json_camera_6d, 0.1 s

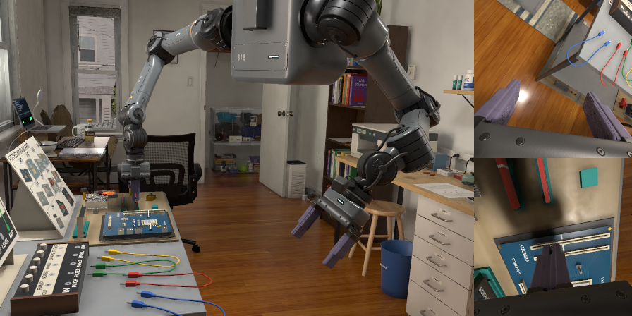R -359 137 1577, -2 99 14, 97 -1 25, 2. L 160 184 931, -62 79 4, -50 -44 74, 94. Camera 517, 3 -98 -18
{"right": {"position": [-0.359, 0.137, 1.577], "rotation": [-0.245, -0.145, 0.959, 0.969, -0.014, 0.246], "gripper": 0.002}, "left": {"position": [0.160, 0.184, 0.931], "rotation": [-0.604, -0.436, -0.667, -0.504, -0.438, 0.744], "gripper": 0.094}}

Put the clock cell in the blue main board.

{"right": {"position": [-0.360, 0.144, 1.525], "rotation": [-0.247, -0.136, 0.960, 0.969, -0.011, 0.248], "gripper": 0.000}, "left": {"position": [0.160, 0.184, 0.931], "rotation": [-0.604, -0.436, -0.667, -0.505, -0.439, 0.744], "gripper": 0.094}}
